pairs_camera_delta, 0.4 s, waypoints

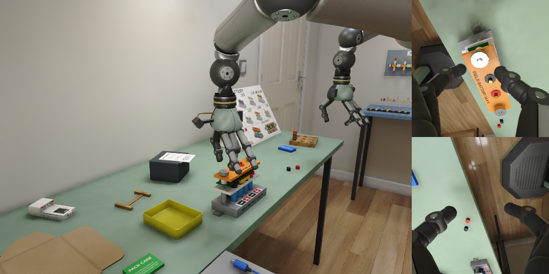R 514 -61 1127, 1 96 28, 65 21 -74, 62, tips 0 -41 138, 23 102 129, 0 39 140, -23 101 131. L 52 62 787, 2 96 27, -47 -23 85, 37, tips 0 28 145, 23 -98 133, 0 -27 146, -23 -102 129. Base. Camera 428, -1 -96 -27

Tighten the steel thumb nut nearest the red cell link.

R: position x=+0 y=+0 z=+0 grip=+1 thumb thumb_x=+0 thumb_y=+0 thumb_z=+0 index index_x=+0 index_y=+0 index_z=+0 middle middle_x=+0 middle_y=+1 middle_z=+0 ring ring_x=+0 ring_y=+2 ring_z=-2 | L: position x=+11 y=-14 z=+10 rotation rx=-0.1 ry=-29.1 rz=-7.8 grip=+1 thumb thumb_x=+0 thumb_y=+0 thumb_z=+0 index index_x=+0 index_y=-5 index_z=-4 middle middle_x=+0 middle_y=+0 middle_z=+0 ring ring_x=+0 ring_y=+0 ring_z=+0 | base forward=+0 left=+0 turn_left=+0.0
